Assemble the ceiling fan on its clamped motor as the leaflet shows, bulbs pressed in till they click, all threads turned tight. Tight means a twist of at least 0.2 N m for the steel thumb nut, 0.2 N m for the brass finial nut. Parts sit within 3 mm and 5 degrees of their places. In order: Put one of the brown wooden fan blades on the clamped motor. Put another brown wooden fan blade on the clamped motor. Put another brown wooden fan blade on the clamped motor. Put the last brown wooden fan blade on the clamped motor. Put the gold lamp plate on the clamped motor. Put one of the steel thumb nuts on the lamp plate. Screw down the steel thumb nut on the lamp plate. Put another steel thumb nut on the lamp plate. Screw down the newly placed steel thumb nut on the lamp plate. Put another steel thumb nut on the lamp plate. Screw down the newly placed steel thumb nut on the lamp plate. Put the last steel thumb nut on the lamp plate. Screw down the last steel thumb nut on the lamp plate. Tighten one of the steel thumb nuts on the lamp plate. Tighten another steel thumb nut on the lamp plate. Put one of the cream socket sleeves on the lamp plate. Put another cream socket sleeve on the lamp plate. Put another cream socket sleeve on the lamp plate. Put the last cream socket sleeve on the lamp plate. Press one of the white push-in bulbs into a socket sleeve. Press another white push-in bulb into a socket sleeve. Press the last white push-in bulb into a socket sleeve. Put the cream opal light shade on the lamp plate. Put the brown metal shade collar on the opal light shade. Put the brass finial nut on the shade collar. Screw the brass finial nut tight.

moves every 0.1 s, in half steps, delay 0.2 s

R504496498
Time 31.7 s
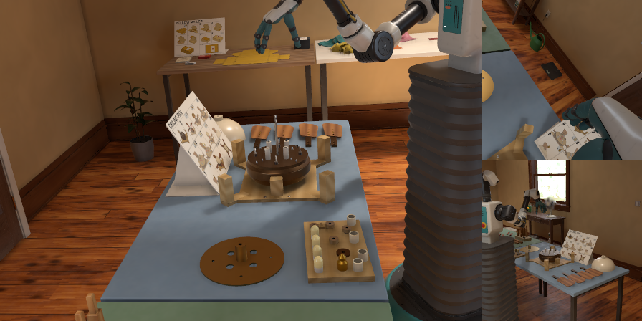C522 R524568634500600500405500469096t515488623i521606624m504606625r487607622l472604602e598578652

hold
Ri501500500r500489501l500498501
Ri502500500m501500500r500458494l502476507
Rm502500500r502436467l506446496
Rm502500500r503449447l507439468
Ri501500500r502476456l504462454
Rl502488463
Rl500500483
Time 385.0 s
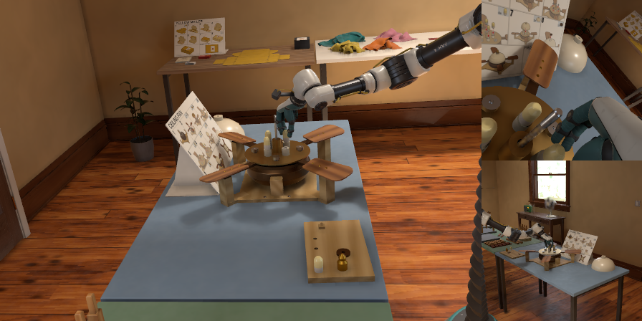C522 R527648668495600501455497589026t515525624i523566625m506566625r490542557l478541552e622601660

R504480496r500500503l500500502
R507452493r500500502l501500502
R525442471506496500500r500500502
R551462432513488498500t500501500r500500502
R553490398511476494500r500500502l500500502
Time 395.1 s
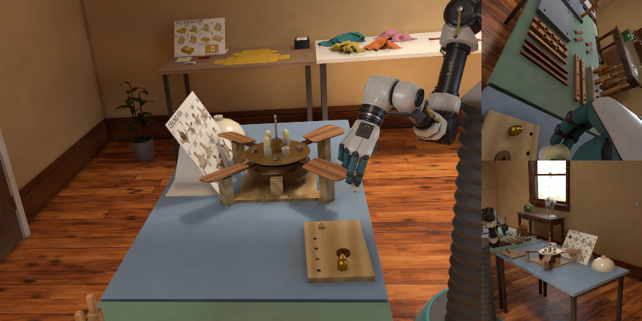C522 R560634536477597511455500411013t515532624i524560625m506561625r490543556l478541551e631628595

B471459500
B470458501
R503496500 B469458501
B468457500
B468457500
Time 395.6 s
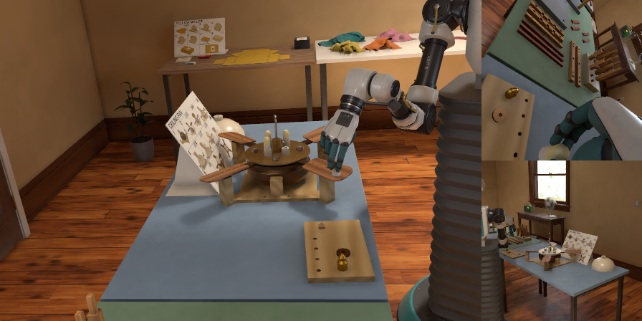C522 R552634560477597511455500411013t515532624i524560625m506561625r490543556l478541551e624628619

B468456500
B468456500
B468456500
B469457501
B470458500
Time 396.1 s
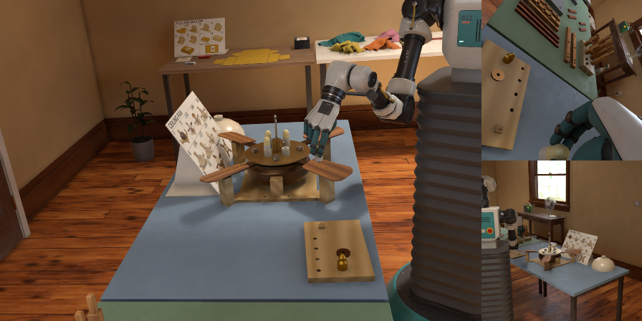C522 R544634587477597511455500411013t515532624i524560625m506561625r490543556l478541551e616628646

B470458500
B470460500
B472461501
B474463500
B474465500
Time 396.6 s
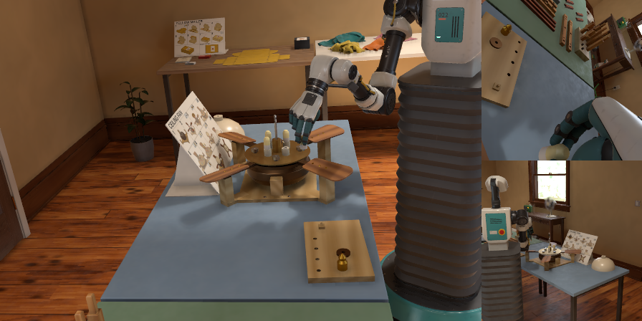C522 R536634613477597511455500411013t515532624i524560625m506561625r490543556l478541551e608628671

B476467500
B478469500
B479472500
B481475500
B484477500
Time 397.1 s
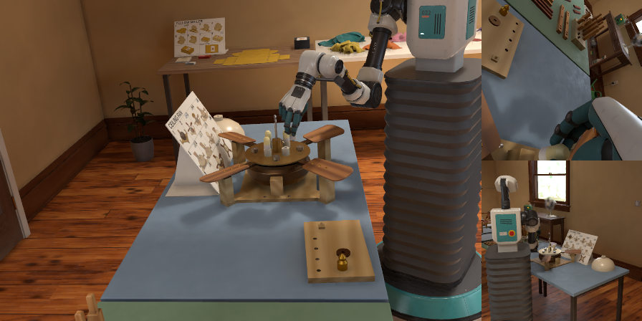C522 R530634633477597511455500411013t515532624i524560625m506561625r490543556l478541551e601628692

B486480500
B487483501
B490486501
B492489500
B495493499
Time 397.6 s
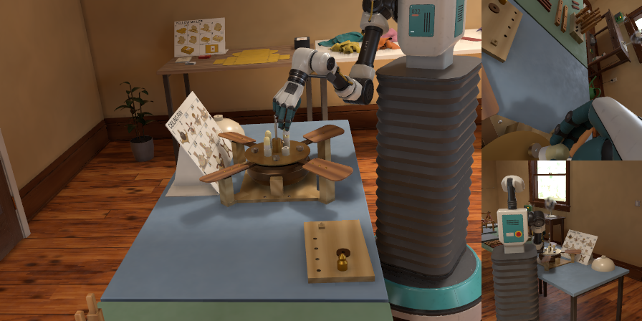C522 R526634646477597511456500410013t515532624i524560625m506561625r490543556l478541551e597628706

B497496500
hold
hold
hold
hold
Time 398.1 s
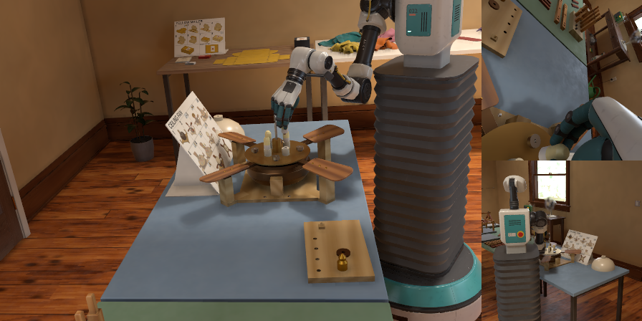C522 R525634649477597511455500410013t515532624i524560625m506561625r490543556l478541551e596628710

hold
hold
hold
hold
R502518513496500499500
R502540524493500499500
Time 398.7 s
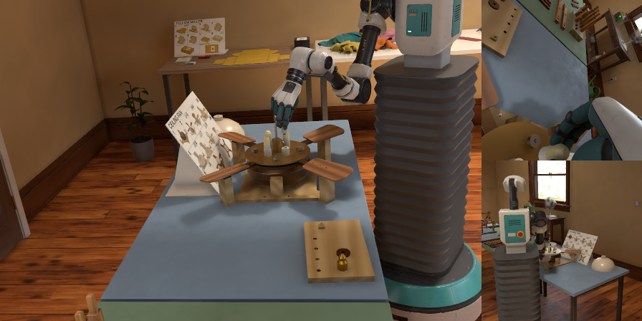C522 R525634649477597511455500410013t515532624i524560625m506561625r490543556l478541551e595628710

R502552524
R502544510
R503526500
hold
hold
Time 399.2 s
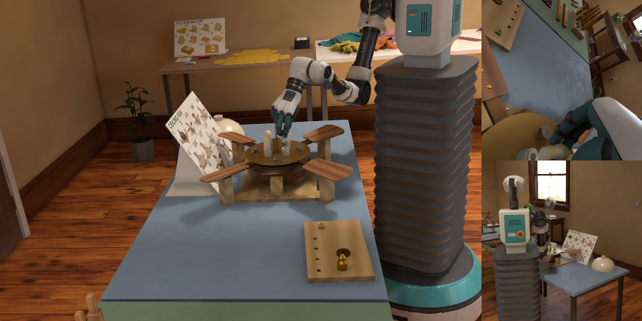C522 R525644652478597508455497411013t515532624i524560625m506561625r490543556l478541551e597632718

hold
R501496501
R501498501
R501498501499498499500
R503500500
R503502500
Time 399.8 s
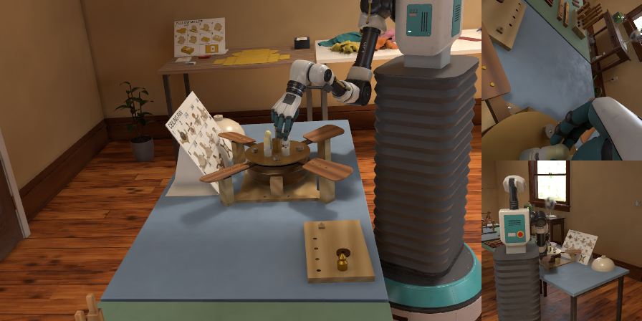C522 R525645652478597508455497411013t515532624i524560625m506561625r490543556l478541551e597632718

R503506500
R503506500
R503506500i497487495
R503504500
hold
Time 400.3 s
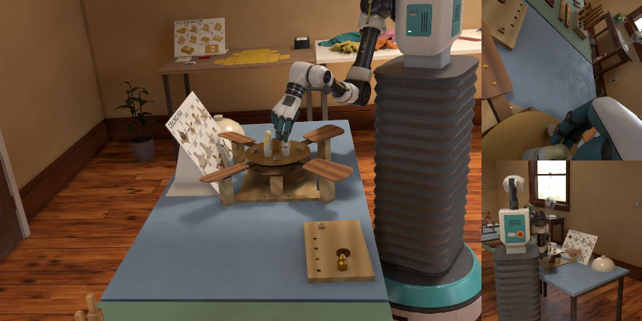C522 R525647652478597507456497410013t515532624i524560625m506561625r490543556l478541551e597632719

R501498501
hold
hold
R503502500500500503500
R503508500502502504500
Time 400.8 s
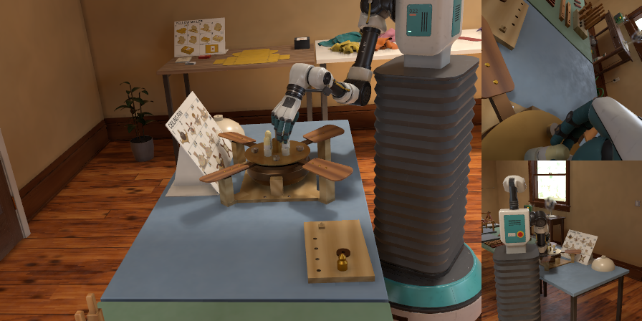C522 R525648652478597507456497410013t515532624i523560625m506560625r490543556l478541551e597633720

R503512500501502501500
R503516500
R501520501
R501524501
R501524501
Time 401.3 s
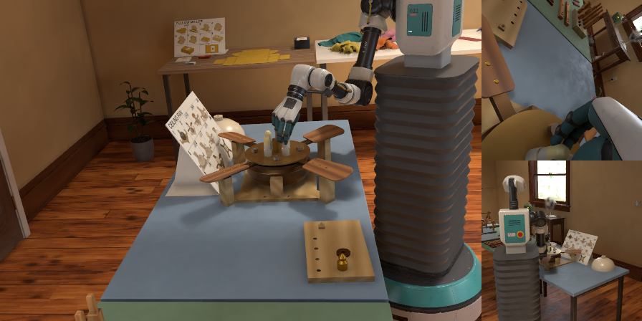C522 R525649652477597508455496411013t514532624i523560625m506560625r490543556l478541551e598633720

Ri499489496m500489495
R501514501
R501504501
R500498500
R501492501
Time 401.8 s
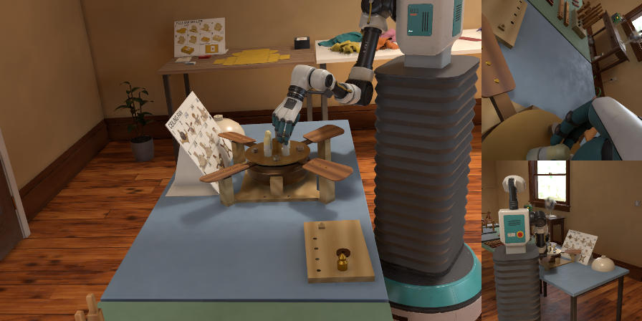C522 R525649652477597507455496411013t514532623i524560625m506560625r490543556l478541551e598633720

R501490501
hold
hold
R504496501
hold
hold
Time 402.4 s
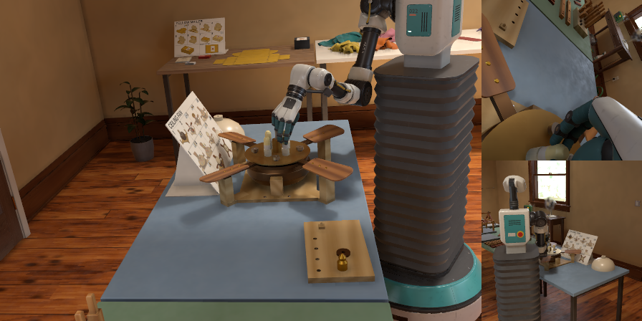C522 R525649652478597508455498410013t515532623i524560625m506560625r490543556l478541551e598633719

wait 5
Rt501516495i498492498m500492497
Rt500505499i499498499m500497499
Rt500499500i500501500m500501500
Rt500497500i500503500m500503500
Rt500495500i500505500m500506500
Rt500492500i500508500m500508500r500499502l501498503
Rt500495501r500498506l500498505
Ri500504500m500503500r500498504l500499504
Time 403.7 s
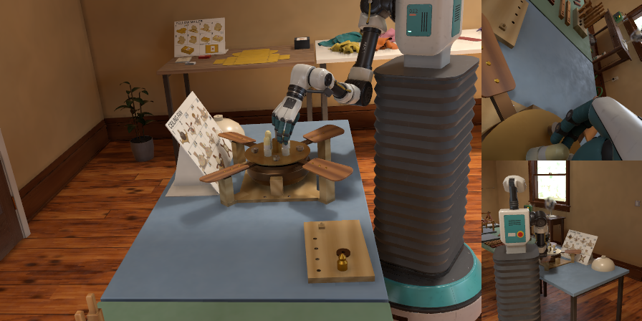C522 R525649652478597508455497411020t515529624i524564625m506564625r490543556l478541551e598633720

R501490499i500501500r500498506l500499502
R501462499r500499505l500500502
R500428503
R496400510500504500500r500500502
R489390523500512500500r500500501l501500502
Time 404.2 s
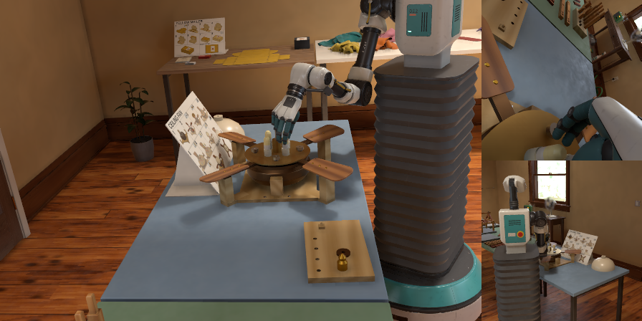C522 R525646652478597508455497411031t515524625i524570625m506570625r490540563l478539556e598632719

R474396550499526499500r500500501
R461416579500540497500
R449452600500550497500l500500501
R443484609500556497500l500500501
R441508612500558497500
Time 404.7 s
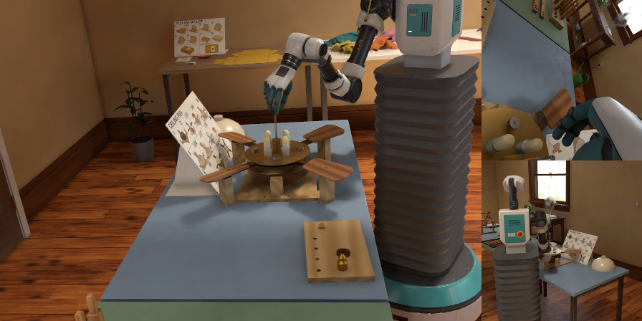C522 R519622662480597511441497420031t515524625i524570625m506570625r490540566l479539558e586626717

R442518613498558496500
R442526610497558497500
R441526612499558499500
R442528610499556499500
R442528610497556497500
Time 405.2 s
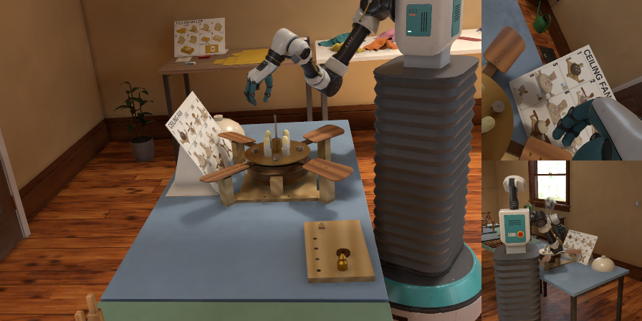C522 R504624691491598517409499459031t515524625i524570625m506570625r490540566l479539559e572624742

R441528612497554497500
R442526613497552497500
R442526613496548499500
R443524612493542502500
R444524615493538502500
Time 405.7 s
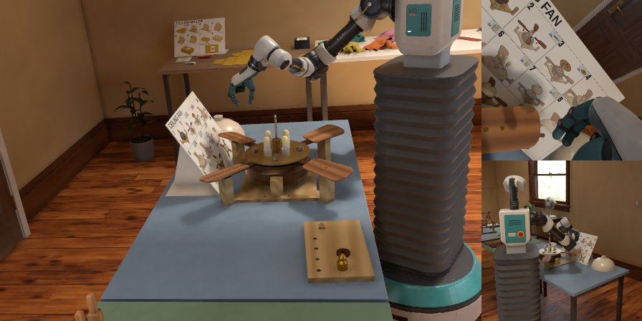C522 R489632721502599517400501507031t515524625i524570625m506570625r490540566l479539559e563612768

R446524615492536503500
R446524615492532503500
R446524615492530506500
R448524613492526506500
R450526610493524507500
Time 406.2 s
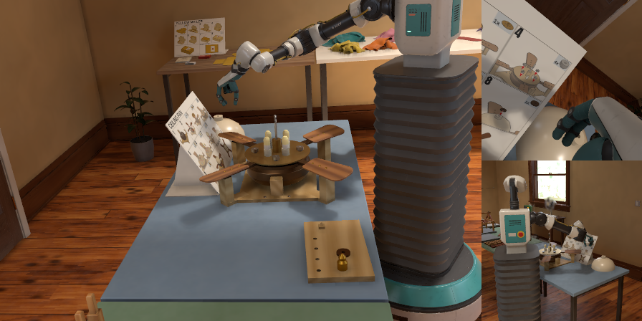C522 R474640750506599508408502540031t515524625i524570625m506570625r490540566l479539559e558590788

R457524600493520507500
R465528586496516507500
R477532559497510506500
R491538530
R500522508500502503500
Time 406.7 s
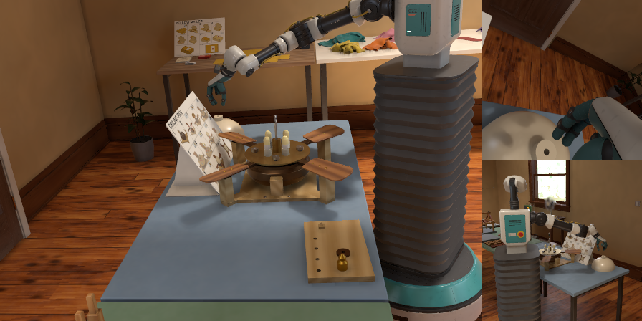C522 R461647777501600501418501558031t515524625i524570625m506570625r490540566l479539559e558586790

R504508498
hold
hold
hold
hold
